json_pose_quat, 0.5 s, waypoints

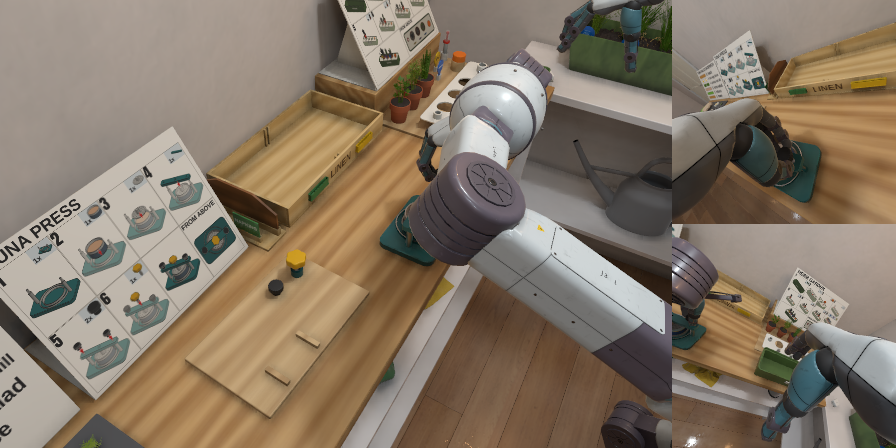R 587 -337 1226, 0 0 -100, 100 0 0, 119, tips 21 -14 152, 30 130 154, 6 130 155. L 732 -17 1028, 0 0 -100, -62 -79 0, 20, tips 21 -39 152, 34 -79 154, 9 -79 154. Camera 316 822 1756, 47 -54 -70, -76 -65 0
{"right": {"position": [0.587, -0.337, 1.226], "rotation": [0.000, -0.707, -0.707, 0.000], "gripper": 0.119, "thumb": [0.021, -0.014, 0.152], "index": [0.030, 0.130, 0.154], "middle": [0.006, 0.130, 0.155]}, "left": {"position": [0.732, -0.017, 1.028], "rotation": [0.001, 0.945, -0.327, -0.002], "gripper": 0.020, "thumb": [0.021, -0.039, 0.152], "index": [0.034, -0.079, 0.154], "middle": [0.009, -0.079, 0.154]}}

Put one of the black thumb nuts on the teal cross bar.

{"right": {"thumb": [0.021, -0.013, 0.152]}, "left": {"position": [0.733, -0.019, 1.020], "rotation": [0.003, 0.945, -0.327, -0.007], "gripper": 0.005, "thumb": [0.023, -0.053, 0.148], "index": [0.033, -0.072, 0.152], "middle": [0.008, -0.071, 0.151]}}
